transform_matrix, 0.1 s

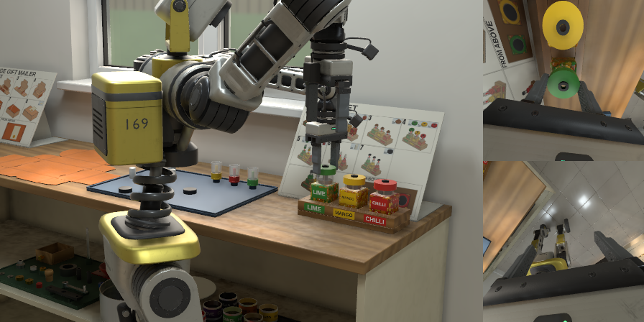R 279 -197 1179, 0 0 -100, 0 -100 0, 110. L 500 202 977, 0 0 -100, -95 -33 0, 55. Base. Camera -405 -1454 1427, 37 90 -23, 93 -37 1
right matrix: 1.000 -0.002 0.001 0.279 -0.002 -1.000 0.002 -0.197 0.001 -0.002 -1.000 1.179; gripper: 0.110
left matrix: 0.326 -0.946 -0.003 0.500 -0.946 -0.326 0.000 0.202 -0.001 0.003 -1.000 0.977; gripper: 0.055
base: 0.000 0.000 0.000

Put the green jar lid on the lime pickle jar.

left matrix: 0.321 -0.947 -0.002 0.500 -0.947 -0.321 0.000 0.202 -0.001 0.002 -1.000 0.977; gripper: 0.049
